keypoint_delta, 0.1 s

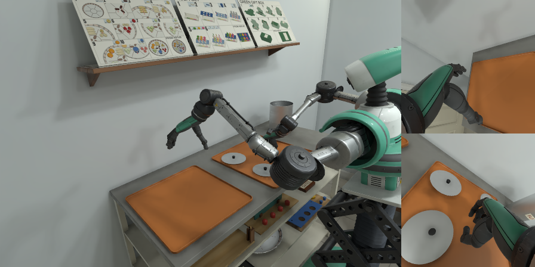R 323 584 1125, -2 100 2, -46 -3 89, 15, tips 17 26 106, 17 68 108, 6 43 74, -10 40 66, -21 39 60. L -73 371 804, -1 100 0, 95 1 -31, 96, tips 15 21 118, 21 -114 119, 4 -115 120, -12 -115 117, -28 -112 97. Base. Camera 664, -3 37 93, 100 7 0

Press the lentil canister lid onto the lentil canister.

R480520457503500497498500504t500499500i500500500m500500500r500500499l500500500 L500500500496500501504500499t500500500i500500500m500500501r500500500l500499500 B500500500
